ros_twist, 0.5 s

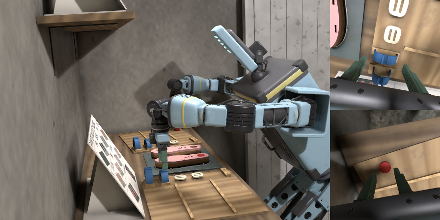R 421 -543 67, 0 0 -100, -7 100 0, 41. L 614 203 87, 0 0 -100, 0 100 0, 82. Base. Camera 793 1574 559, -14 -97 -19, -99 16 -6

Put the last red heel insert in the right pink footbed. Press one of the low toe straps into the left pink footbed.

right_twist: {linear: {x: 0.000, y: 0.000, z: 0.000}, angular: {x: 0.00, y: 0.00, z: 0.00}}
right_gripper: {position: 0.041}
left_twist: {linear: {x: 0.002, y: 0.001, z: -0.006}, angular: {x: 0.00, y: 0.00, z: 0.00}}
left_gripper: {position: 0.082}
cmd_vel: {linear: {x: 0.000, y: 0.000}, angular: {z: 0.000}}
